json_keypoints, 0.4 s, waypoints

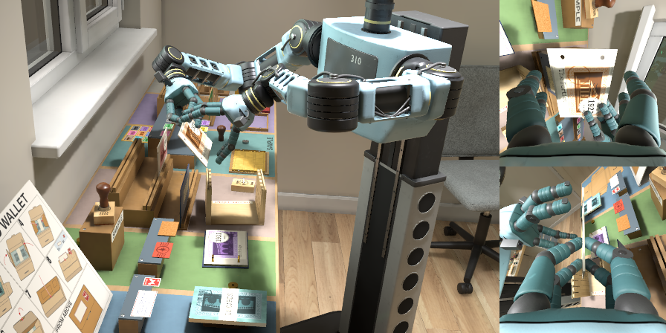R 431 -200 260, 6 89 -45, 67 -37 -64, 0, tips 19 -5 130, 19 8 131, -19 7 130, -19 -6 130. L 431 -115 256, 67 -37 -64, 57 -31 76, 112, tips 19 66 131, 19 -66 131, -19 -66 131, -19 66 131. Base. Camera 959 1081 795, -44 -79 -42, -89 46 6
{"right": {"points": [423.5, -306.6, 314.7, 423.9, -196.2, 266.8, 437.3, -203.6, 253.9], "thumb": [18.6, -5.0, 130.0], "index": [18.6, 7.6, 130.5], "middle": [-18.6, 7.1, 130.3], "ring": [-18.6, -5.5, 130.2]}, "left": {"points": [350.6, -70.6, 333.7, 467.9, -135.9, 306.6, 393.4, -95.0, 206.0], "thumb": [18.6, 65.7, 131.2], "index": [18.6, -65.7, 131.1], "middle": [-18.6, -65.5, 131.3], "ring": [-18.6, 66.4, 131.4]}, "base": [0.0, 0.0, 0.000]}

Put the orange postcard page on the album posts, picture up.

{"right": {"points": [423.3, -306.9, 314.8, 423.7, -196.4, 266.8, 437.1, -203.8, 254.0], "thumb": [18.6, 15.7, 117.7], "index": [18.6, -23.9, 109.0], "middle": [-18.6, -24.2, 109.0], "ring": [-18.6, 24.1, 109.2]}, "left": {"points": [366.5, -79.3, 319.7, 483.7, -144.5, 292.4, 409.1, -103.5, 191.9], "thumb": [18.6, 64.9, 131.9], "index": [18.6, -65.4, 131.4], "middle": [-18.6, -65.3, 131.6], "ring": [-18.6, 65.5, 131.3]}, "base": [-0.1, 0.1, 0.000]}
